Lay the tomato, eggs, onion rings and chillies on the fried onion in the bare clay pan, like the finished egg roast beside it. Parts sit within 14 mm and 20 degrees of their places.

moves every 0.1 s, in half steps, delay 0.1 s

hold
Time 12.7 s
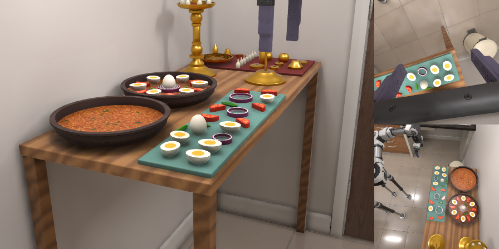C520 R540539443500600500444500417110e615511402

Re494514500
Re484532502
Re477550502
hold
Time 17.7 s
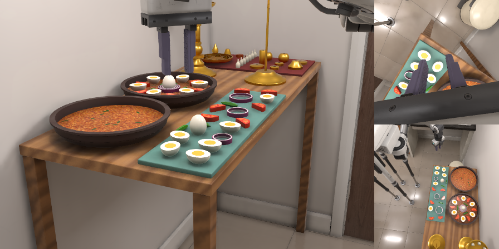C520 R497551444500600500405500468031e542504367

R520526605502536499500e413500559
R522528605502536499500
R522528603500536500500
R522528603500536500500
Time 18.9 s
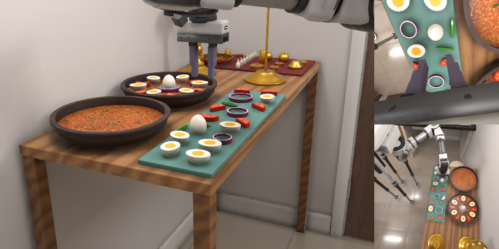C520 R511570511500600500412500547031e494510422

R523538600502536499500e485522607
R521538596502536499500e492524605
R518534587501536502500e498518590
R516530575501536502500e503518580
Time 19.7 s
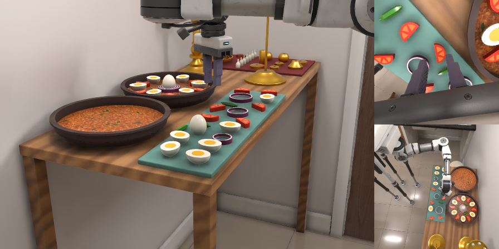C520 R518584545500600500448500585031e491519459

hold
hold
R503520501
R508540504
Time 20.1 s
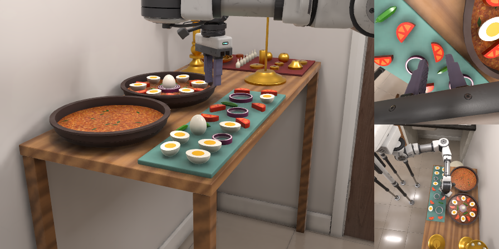C520 R518584546500600500451500587031e491519460

R511554507
R511560507
R506558506e503528508
R503548503e502520506
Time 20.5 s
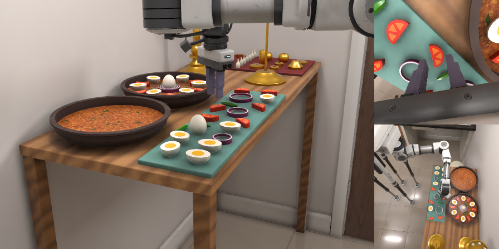C520 R521596547500600500451501587031e492526463

R500534500e501512502
R500522500
hold
hold
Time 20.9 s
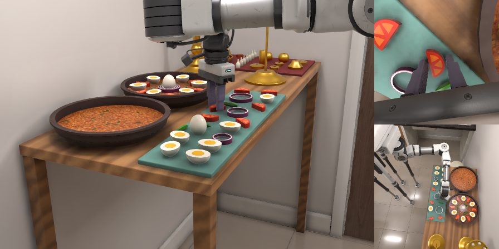C520 R521602547500600500451500587031e492528463

R500500500500500500497
R500500500500500500496
hold
hold
hold
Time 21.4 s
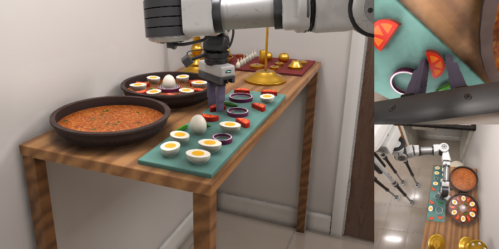C520 R521602547500600500451500587027e492528463

R500500500500500500497
hold
hold
hold
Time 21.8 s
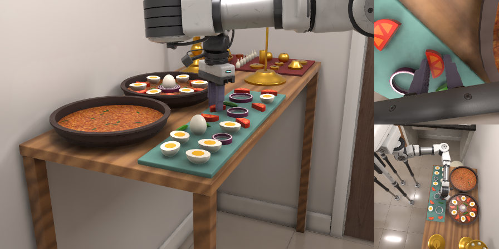C520 R521602547500600500451500587024e492528463

hold
R500500500500500500497
R500500500500500500496
hold
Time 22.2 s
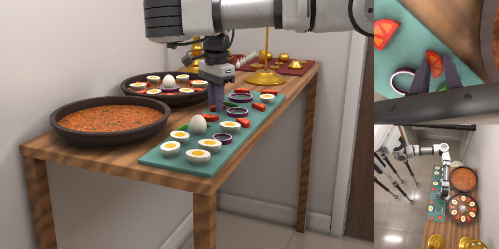C520 R521602547500600500451500587022e492528463

hold
R500490500
R497476499
R490456495
R478444493500498500500
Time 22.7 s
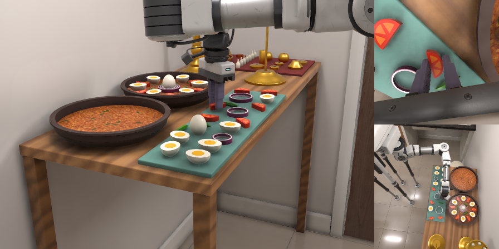C520 R520600547500600500451500587021e492527463

R454438484e492464467
R432444475500496500500
R415460469
R407476465500496500500
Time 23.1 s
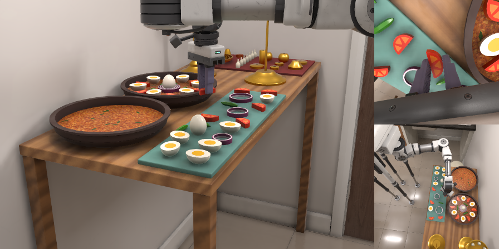C520 R511588544500600500449500586021e491521456

R403490465500496500500e498494452
R403496465500496500500e499494462
R403500465500496500500e500498464
R405504466500496500500e501500472
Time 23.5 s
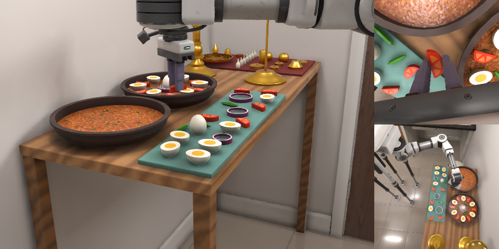C520 R491584536500600500447500585021e490519446

R424522472
R446538481500496500500
R471540491
R490534495
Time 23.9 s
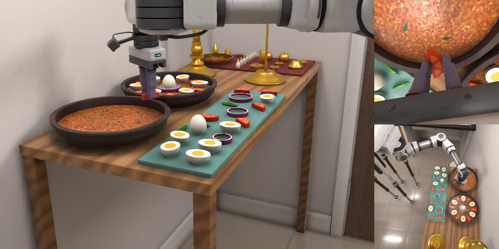C520 R474589530501600500444500583021e490522442

R497520499501498502500
hold
hold
hold
